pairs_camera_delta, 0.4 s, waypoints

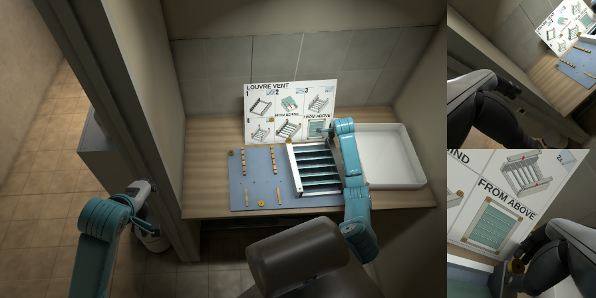R 492 -60 1384, 5 57 82, 31 -79 53, 26, tips 15 26 124, 21 67 125, 4 67 124. L -190 154 765, 4 57 82, -3 82 -57, 96, tips 15 12 123, 21 -106 124, 4 -106 125. Base. Camera 1216, -4 -57 -82

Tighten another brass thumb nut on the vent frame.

R: position x=+1 y=+0 z=-1 rotation rx=-2.3 ry=-29.8 rz=-41.9 grip=+3 thumb thumb_x=+0 thumb_y=-1 thumb_z=+1 index index_x=+0 index_y=+2 index_z=+1 middle middle_x=+0 middle_y=+2 middle_z=+1 | L: position x=+0 y=+0 z=+0 | base forward=+0 left=+0 turn_left=+0.0
